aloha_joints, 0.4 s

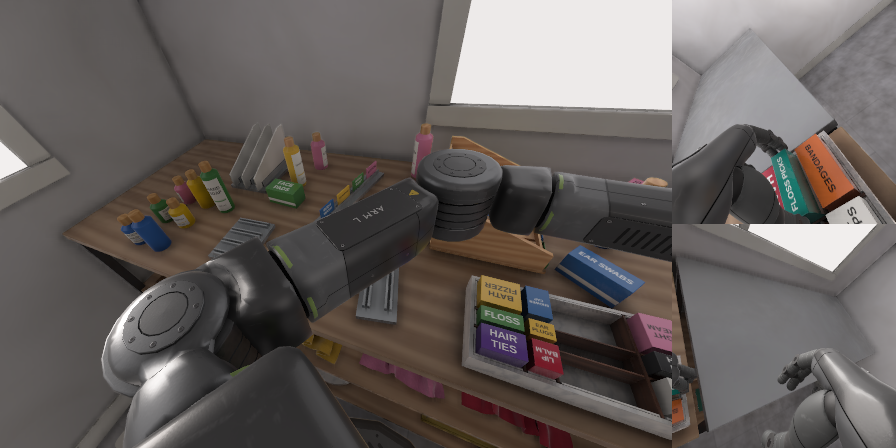R joints 102 58 -58 103 -113 106 -127, 514 -341 282, 0 1 -100, 94 -34 -1, 56, tips 15 11 124, 24 82 125, 6 82 125, -10 40 66, -21 39 59. L joints 97 -2 -87 65 84 -55 7, 546 -182 91, 0 0 -100, -48 88 0, 78, tips 14 -2 125, 24 -95 126, 6 -94 125, -10 -43 56, -22 -42 51. Torso joints 207. Base. Head 52 40. Camera 110 64 496, 38 60 -70, 78 -62 -10
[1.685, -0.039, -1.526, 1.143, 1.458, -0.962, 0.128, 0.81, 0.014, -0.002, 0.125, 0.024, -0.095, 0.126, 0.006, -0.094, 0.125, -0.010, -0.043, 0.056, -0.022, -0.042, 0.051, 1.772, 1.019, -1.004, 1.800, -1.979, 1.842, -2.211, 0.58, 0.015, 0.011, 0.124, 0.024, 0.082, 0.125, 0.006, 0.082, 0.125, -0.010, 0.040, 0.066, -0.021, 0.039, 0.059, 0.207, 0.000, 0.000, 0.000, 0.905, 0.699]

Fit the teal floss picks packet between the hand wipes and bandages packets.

[1.678, -0.039, -1.528, 1.143, 1.452, -0.957, 0.128, 0.66, 0.015, -0.012, 0.126, 0.024, -0.094, 0.126, 0.006, -0.086, 0.125, -0.011, -0.042, 0.056, -0.021, -0.041, 0.051, 1.772, 1.019, -1.004, 1.800, -1.979, 1.842, -2.211, 0.58, 0.015, 0.011, 0.124, 0.024, 0.082, 0.125, 0.006, 0.082, 0.125, -0.010, 0.040, 0.066, -0.022, 0.039, 0.059, 0.207, 0.000, 0.000, 0.000, 0.903, 0.699]
